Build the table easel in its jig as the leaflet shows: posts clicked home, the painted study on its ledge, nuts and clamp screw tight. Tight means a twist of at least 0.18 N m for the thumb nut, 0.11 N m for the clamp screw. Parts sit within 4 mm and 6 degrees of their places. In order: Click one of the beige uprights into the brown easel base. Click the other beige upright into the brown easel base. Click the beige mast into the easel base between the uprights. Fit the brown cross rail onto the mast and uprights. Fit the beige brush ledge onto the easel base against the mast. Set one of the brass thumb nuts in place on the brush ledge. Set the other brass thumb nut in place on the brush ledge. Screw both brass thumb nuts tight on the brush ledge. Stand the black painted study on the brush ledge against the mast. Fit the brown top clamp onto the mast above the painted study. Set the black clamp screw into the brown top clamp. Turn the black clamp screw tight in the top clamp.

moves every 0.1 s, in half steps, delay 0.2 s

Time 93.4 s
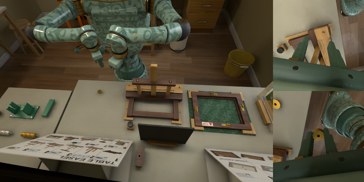C554 R433652413504599510470491595023e361601424 L470637375494600504559500580043e538598402

R518468547505596505500e504446507
R518468547507596505500e508440511
R515470546507594505500e507438513
R515472542507590505500
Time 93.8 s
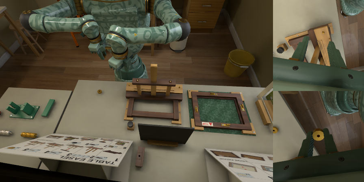C554 R437646422507599511537488592023e362588425 L470638375494600504559500580043e538598402

R511480533507572505500
R506486521505548503500
R504492511502522502500
R501496506
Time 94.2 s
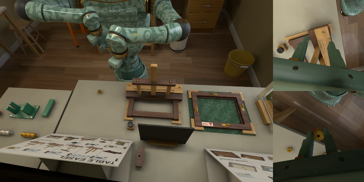C554 R439641430510599511581486557023e363575428 L470637375494600504559500580043e538598402

hold
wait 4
L502500502
hold
hold
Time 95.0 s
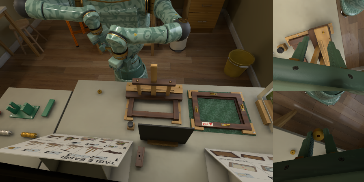C554 R440640431510599511584486552023e364573428 L470638375494600504559500580043e538598402

hold
B501499500
B506494501
B511489502
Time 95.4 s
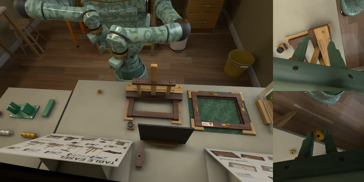C554 R440640431510599511584486552023e364573428 L471638375494600504559500580043e538598402

B516484502
B519481502
B520480503
B517482503
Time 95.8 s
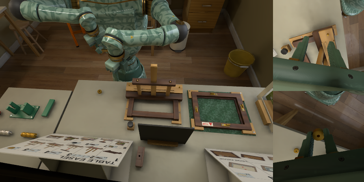C554 R435640426510599511584486552023e360573425 L466638371494600504559500581043e534598399

B513487502
B508492501
hold
hold
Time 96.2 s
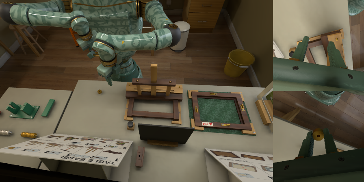C554 R427640420510599511584486553023e352573418 L459638365494600504558500581043e527598394

hold
L487508507500506500500
L470522514500514500500
L448540525502526500500
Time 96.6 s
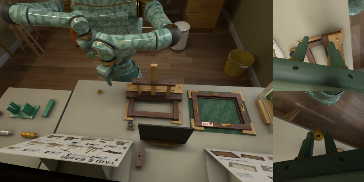C554 R427640420510599511584486553023e351573417 L459638365494600504559500581043e526598393

L431554534502536500500
L419564543500542500500
L415566544500542502500
L419564543498540502500
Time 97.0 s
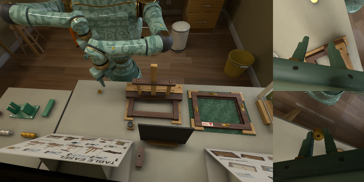C554 R427640420510599511584486553023e351573417 L447647371496600506574499567043e518604391

L430556536498534500500
L447542529498526500500
L465526519498516502500
L484512511498508502500
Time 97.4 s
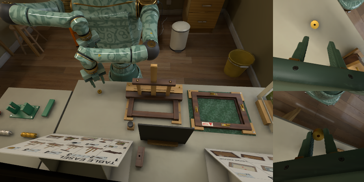C554 R427640420510599511584486553023e351573417 L431660379498600507589499545043e504615391

hold
hold
hold
L500512500
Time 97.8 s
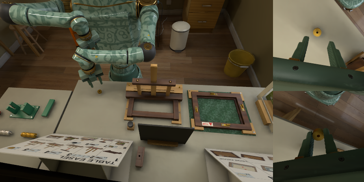C554 R427640420510599511584486553023e351573417 L428662381497600506592500540043e500618392

L498528498e495528507
L496548499
L494560501
L496562503500500500500
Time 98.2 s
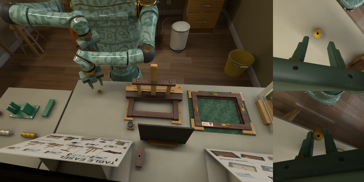C554 R427640420510599511584486553023e351573417 L428668380497600506592500540043e499623393

L497556505
L499540504
L498526502
hold
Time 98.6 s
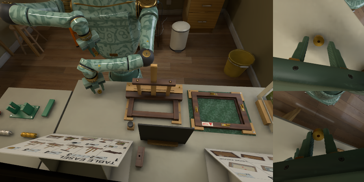C554 R427640420510599511584486553023e351573417 L427679381497600507592500540043e498629395

hold
hold
hold
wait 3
L500500500500500500460
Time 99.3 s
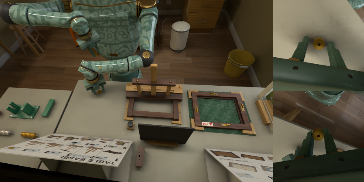C554 R427640420510599511584486553023e351573417 L427681381497600506592500540043e498631396

L500500500500500500460
L500500500500500500464
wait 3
L500488502
L502476502
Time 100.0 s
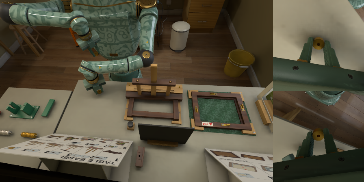C554 R427640420510599511584486553023e351573417 L427681381497600506592500540025e498631396

L509454504
L520438506
L537430511502502500500
L554428516
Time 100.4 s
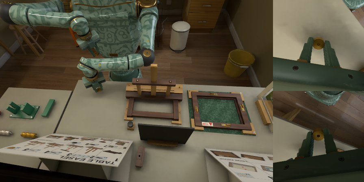C554 R427640420510599511584486553023e351573417 L428675381497600506592500540025e499628395

L567430519
L574432522e573456496
L580436521
L582436520
